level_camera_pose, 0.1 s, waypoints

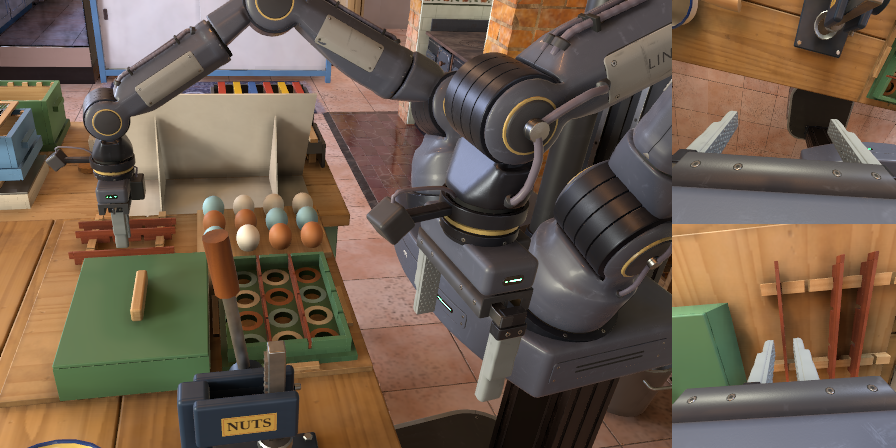R -339 563 895, 0 100 0, -20 0 98, 22. L 132 362 425, 0 100 0, -33 0 94, 110. Base. Camera 631, 3 50 87, 100 -6 0
R415641474500600500480500598022 L533591356500600500467500594110 B500500500

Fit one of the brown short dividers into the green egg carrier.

R415645474500600500480500598022
